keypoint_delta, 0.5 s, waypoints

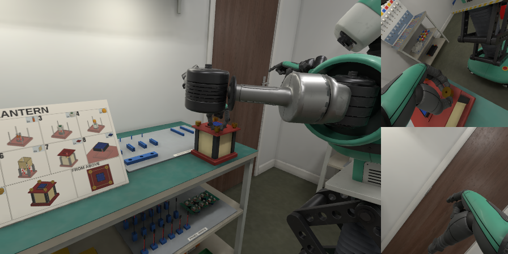R 481 87 1232, -40 76 51, -47 -65 60, 72, tips 16 -12 123, 15 106 123, 6 44 74, -10 40 66, -21 39 59. L 116 255 817, 0 100 1, -99 0 -12, 18, tips 15 -29 124, 23 -63 125, 6 -62 125, -10 -41 57, -21 -41 52. Base. Camera 416, 1 30 95, 100 -4 0

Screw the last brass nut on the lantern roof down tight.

R500500500498497502502503497t500500500m500500500l500500500 L499498501518501511487500487t500488497i499508498m500507497r500499499l500500500 B500500500
